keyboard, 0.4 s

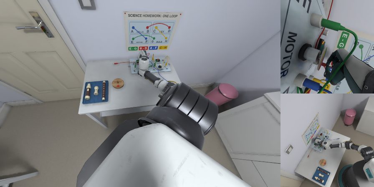R 99 578 734, 61 42 67, -73 -2 68, 0, tips 16 39 105, 19 53 108, 7 44 64, -10 41 57, -22 41 52. Base. Head -52 57. Camera 640, 6 86 50, 100 -7 0

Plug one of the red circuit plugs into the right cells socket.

> a1 w1 middle 0 1 -1 ring 0 1 -1 little 0 1 -1
